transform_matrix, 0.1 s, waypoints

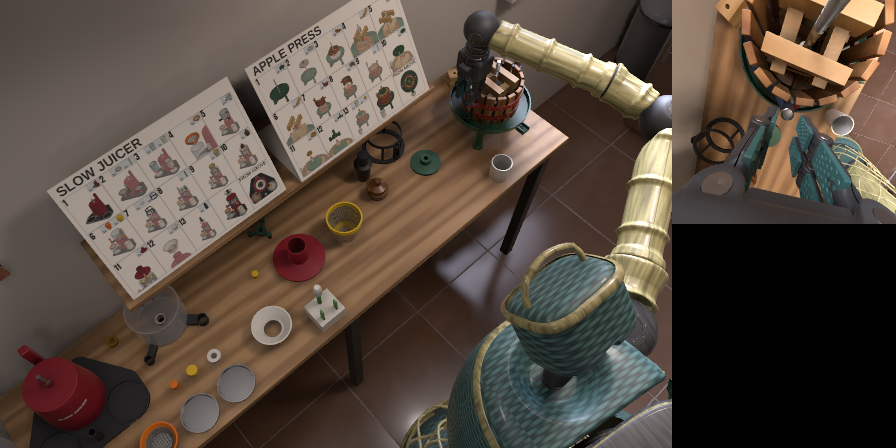R 799 -419 991, 0 0 -100, -98 -19 0, 27. Base. Camera -47 446 2323, 45 -22 -87, -52 -85 -5
matrix: 0.190 -0.982 0.003 0.799 -0.982 -0.190 0.000 -0.419 0.001 -0.003 -1.000 0.991; gripper: 0.027
base: 0.000 0.000 0.000

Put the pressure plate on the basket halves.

matrix: 0.323 -0.946 0.016 0.786 -0.946 -0.323 -0.036 -0.402 0.039 -0.004 -0.999 1.003
base: 0.000 0.000 -0.001
